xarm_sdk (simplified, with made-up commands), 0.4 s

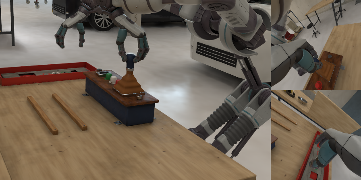R 816 -247 196, 1 0 -100, 98 19 0, 79, tips 21 8 153, 30 108 155, 5 108 155. L 659 277 251, 1 -1 -100, 88 -48 1, 25, tips 35 -38 152, 30 -80 153, 5 -86 154. Base. Camera 1109 1712 606, -30 -90 -31, -95 30 6
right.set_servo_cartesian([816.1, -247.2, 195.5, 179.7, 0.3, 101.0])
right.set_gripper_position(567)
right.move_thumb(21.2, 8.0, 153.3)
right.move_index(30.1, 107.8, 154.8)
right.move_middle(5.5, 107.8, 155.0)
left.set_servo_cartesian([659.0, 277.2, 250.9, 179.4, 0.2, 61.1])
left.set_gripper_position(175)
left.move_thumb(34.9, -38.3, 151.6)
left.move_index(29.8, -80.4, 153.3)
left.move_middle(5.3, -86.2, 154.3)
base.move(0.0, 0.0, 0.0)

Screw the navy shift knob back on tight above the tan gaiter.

right.set_servo_cartesian([815.5, -249.1, 195.6, 179.6, 0.2, 101.0])
right.move_thumb(21.1, 8.2, 153.4)
right.move_index(30.0, 107.6, 154.8)
right.move_middle(5.5, 107.6, 155.0)
left.set_servo_cartesian([658.5, 273.8, 252.2, 179.9, -0.7, 58.8])
left.set_gripper_position(68)
left.move_thumb(29.3, -50.5, 148.5)
left.move_index(30.0, -72.3, 151.5)
left.move_middle(6.4, -79.5, 152.5)
base.move(0.0, -0.5, -0.1)
